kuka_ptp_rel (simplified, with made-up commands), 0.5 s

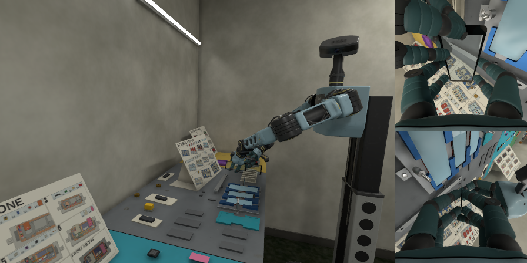R joints 49 46 -92 106 0 -21 35, 481 -21 142, 56 64 -53, 0 64 77, 0, tips 19 -6 130, 19 7 130, -19 7 131, -19 -6 130. L joints 67 32 -100 86 74 -21 -26, 539 -2 138, 35 -62 -70, 1 75 -66, 52, tips 19 34 131, 19 -34 131, -19 -33 131, -19 33 131. Torso joints 832. Base. Camera 372 1243 521, 30 -94 -15, -95 -31 2

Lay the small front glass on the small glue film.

R: GRIP(7.6)
R: SET_thumb({thumb_x 0.0, thumb_y -11.0, thumb_z 2.7})
R: SET_index({index_x 0.0, index_y 12.9, index_z 3.4})
R: SET_middle({middle_x 0.0, middle_y 11.9, middle_z 2.7})
R: SET_ring({ring_x 0.0, ring_y -10.3, ring_z 2.7})
L: GRIP(48.5)
